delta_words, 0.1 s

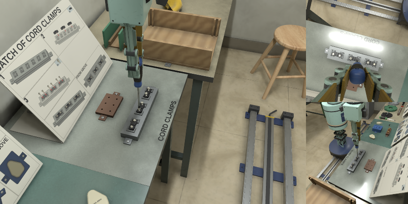R -49 510 645, 1 100 0, -18 0 -98, 32. Camera 726, 0 71 70, 100 0 0

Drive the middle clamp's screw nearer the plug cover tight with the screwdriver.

R down 5 away 1 cw 21 close 32
